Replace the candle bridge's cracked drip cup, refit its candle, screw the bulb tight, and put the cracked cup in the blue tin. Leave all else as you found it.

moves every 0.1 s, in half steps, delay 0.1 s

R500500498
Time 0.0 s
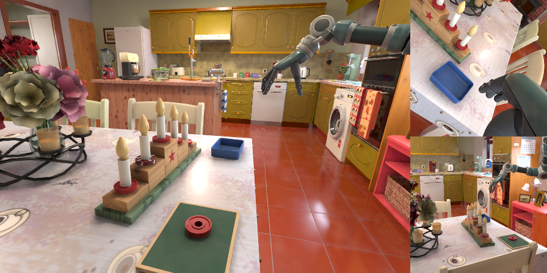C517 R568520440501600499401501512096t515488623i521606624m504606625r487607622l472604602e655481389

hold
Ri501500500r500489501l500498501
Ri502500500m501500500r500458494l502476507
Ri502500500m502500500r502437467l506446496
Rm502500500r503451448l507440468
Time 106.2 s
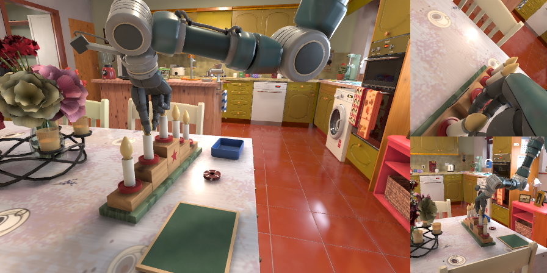C517 R467535373501600500506500600012t510530624i524560625m501553623r490543556l478541551e546493367

hold
Rt513530487i495479492
hold
Rt510523492i496484494m500497499
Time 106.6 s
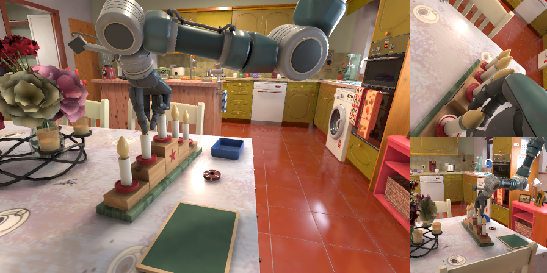C517 R467535373501600500515500599010t514531624i526562626m505551622r490543556l478541551e544493365

R500496498t503508498i500494498m501500500
R498496498t499499500i501500500m500503501
R496496498498498500500t499499500i501501500m500504501
R494496498t499498500i501501500m500504501
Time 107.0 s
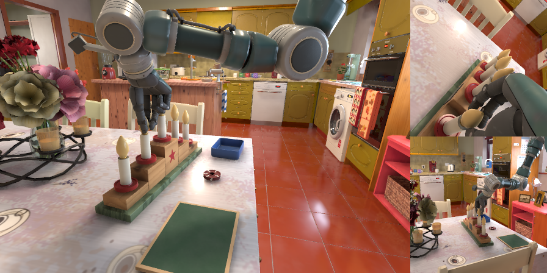C517 R467535373501600500516500599012t515530624i525564626m506550622r490543556l478541551e544493365

R494498498500498500500t500498500i501501500m500504501
R494498498500494500500t500495499i500504499m500510501r500499501l500499501
R498498496500476500500t501493500i499507499m500519502r500500503l501498503
R500498498500456502500t501495500i498505499m500521502r500499504l501498505
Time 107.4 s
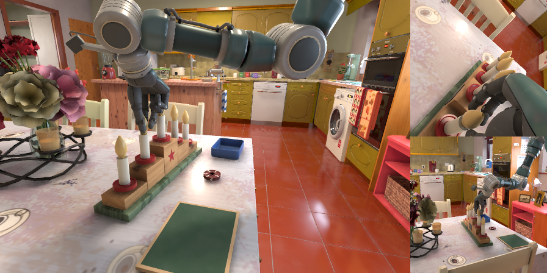C517 R466535373501600499513501599018t514527624i526566626m505555622r490543556l478541551e543492365

R504500500500436502500t501498501i498502500m501512502r500497505
R504500500500420502500m501502501r500498506e552500577
R502498498500412502500m501497500l500500502
R502498498500410500500m500497500r500500502
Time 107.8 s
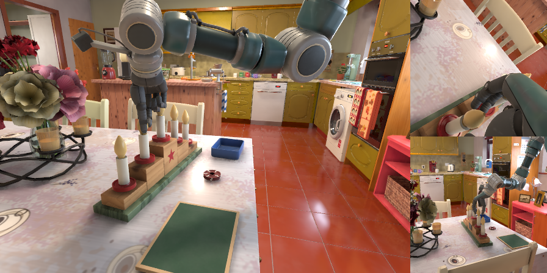C517 R466535373501600499472501596035t515522624i524571625m506574625r490540562l479539556e552493375

R500498498500412500500r500500502l500500502
R502498496500414502500e537466592
R502498496500424502500l500500502
R502498498500440502500
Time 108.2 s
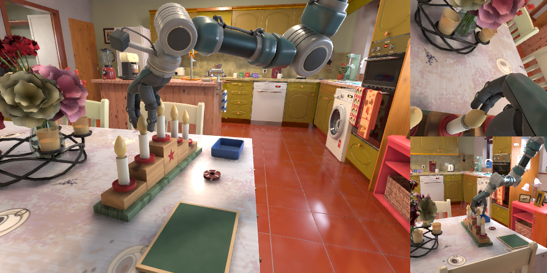C517 R466535373501600500421501562033t515523625i524571625m506571625r490540565l478539558e561489392

R500498498498466500500
hold
hold
hold
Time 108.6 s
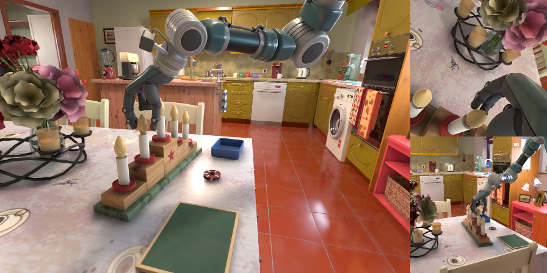C517 R466535373501600499407501537033t515523625i524571625m506571625r490540566l478539559e563484401

hold
hold
R504500500
R504502500
hold
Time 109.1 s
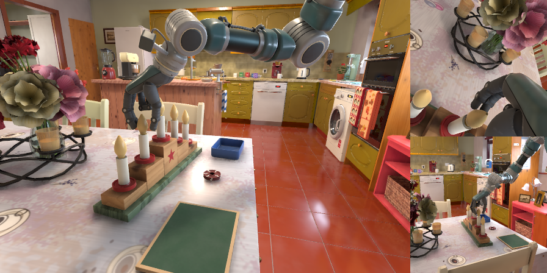C517 R466535373501600499407501538033t515523625i524571625m506571625r490540566l478539559e563484401

hold
hold
R500500498t500506500i500495500m500496500
R498500498
R496500498500502500500t500506500i500495500m500495500
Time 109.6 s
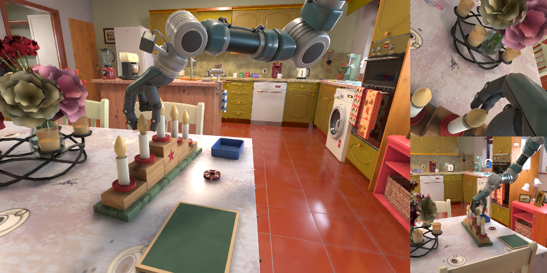C517 R466535373501600499407501538031t515524625i524570625m506570625r490540566l478539559e563484401

R496500498500504500500t500505500i500501500m500495500
R498500498t500505500m500495500
R498500498502504502500t500500499m500495500
R498500500500514502500t501508498i499495499m500498499
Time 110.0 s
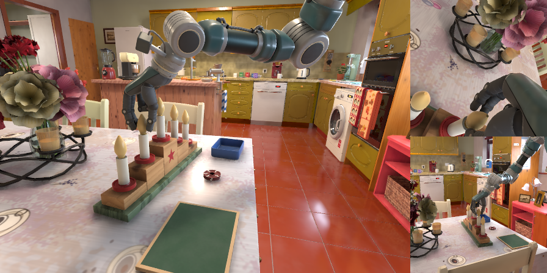C517 R465535374501600499408501539022t515529625i524569626m506564626r490540566l478539559e562485400

R500502498500528500500t502520493i499489497m500494496r500500498l501500498
R502500498500542500500t504532488i498484496m500490495r500500497
R502500498500552500500t504531487i498486496m499487494r500500497l501501497
R502500498500556500500t505529488r500500497
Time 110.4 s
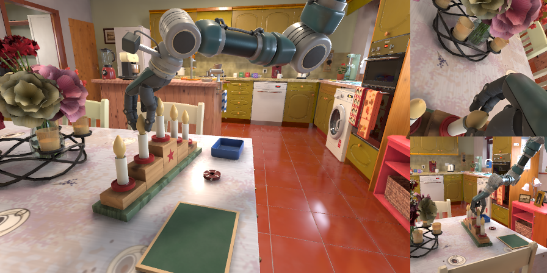C517 R464536374500600499419501558016t513532624i524564625m507563625r490540564l479539558e561488395

R502500500502556498500t507529488r500500497l501500498e472516448
R502500500502548498500t510528488r500500497l500500498
R502500502500538498500t512528488m500486494r500500497l500500498
R504498500500522500500
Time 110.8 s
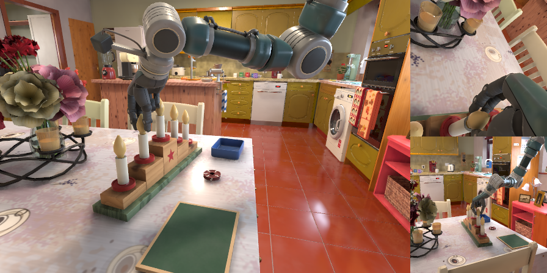C517 R464536373500600499444501583014t507533623i524562625m505563625r490540560l479540555e556492384

Rt516528488r500501497l500501498
hold
hold
R502498500500502498500t509515496i498493498m500493498
Rt499500500i500499500m500500501r500499501l500499501
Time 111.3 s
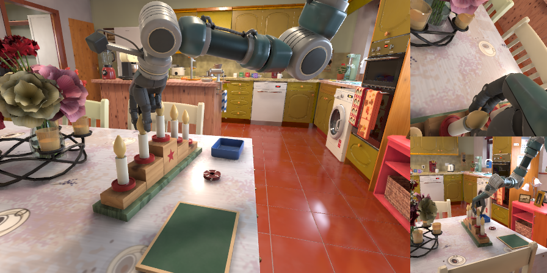C517 R464536373500600499450501586014t508534623i525563625m506562624r490541557l478541552e555492381

R502500500500504500500t499499500i500501500m500501500
R502500498t500499500i500501500m500502500
Rt500499500i500502500m500503500
R502496496t500498500i500502500m500503500
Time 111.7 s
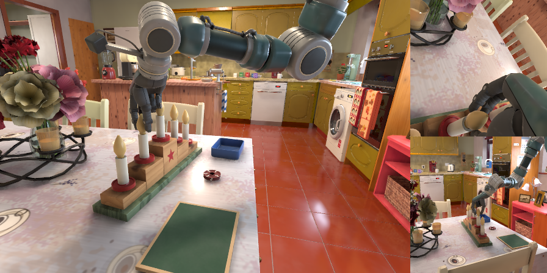C517 R464536374501600499451501587018t507531623i525564625m506563625r490540558l478540553e555492381

R500488496t503489500i500509500m500509500r500500502l501500502
R500476496500498500500t505485500i499514500m500514500l501499503
R502460498t506482500i499517500m500517500r500501504l501498503
R504446500500498500500t504487500i499512500m500513500r500500504l500499503
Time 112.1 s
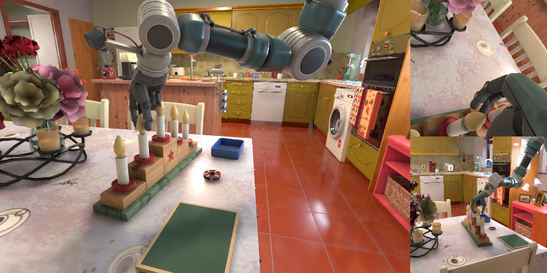C517 R464534374501600499451501587037t510522624i525574625m506573625r490540560l479539555e555492381

R506440502500496500500t503492501m500506500r500500504
R516444503500490500500
R541464513502462500500r499500502l500500501e549484567
R568486523502428500500l500500501e596468611
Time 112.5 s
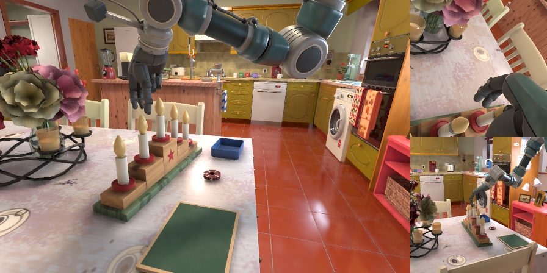C517 R465523374501600499448501585062t514508624i524585625m506585625r491540565l479538558e554491384

R590512532500406500500r500500501e630440639
R598532529500402502500l500501501e634412637
R586560522500414502500
R569584515498428500500
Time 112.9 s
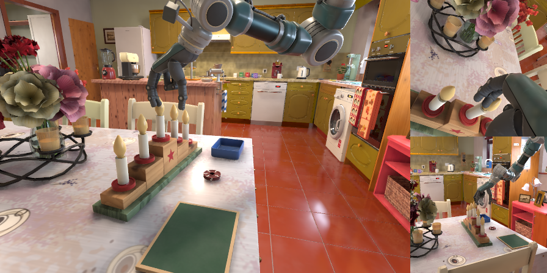C517 R482524380501600500410501543062t515508625i524585625m506585625r490540566l478539559e577480408

R557600514498440500500
R553604514500444500500
R553606516500446500500
R551604516498446500500
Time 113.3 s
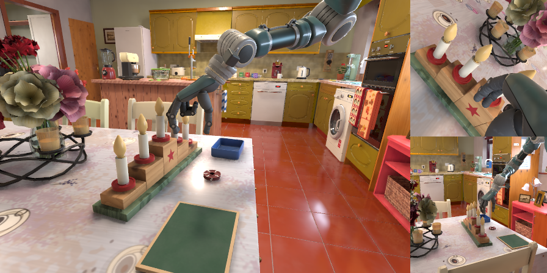C517 R494542383501600500400501498062t515508625i524585625m506585625r490540566l478539559e588467420

R549598515498450500500
R545586513500456502500
R535564510500468502500
R523540506500480500500
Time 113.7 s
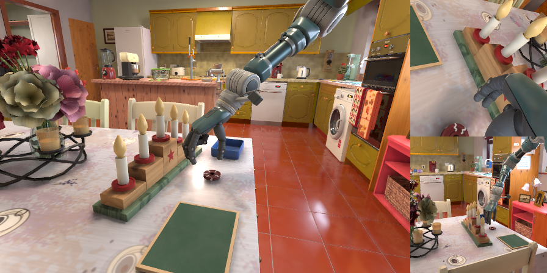C517 R505562386501600499407501464062t515508625i524585625m506585625r490540566l478539559e583462424

R512518501500490500500
hold
hold
hold
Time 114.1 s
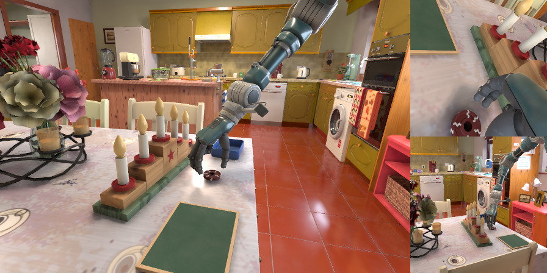C517 R507568388500600499411500455062t515508625i524585625m506585625r490540566l478539559e578460426

hold
hold
R500498496
hold
R502498496
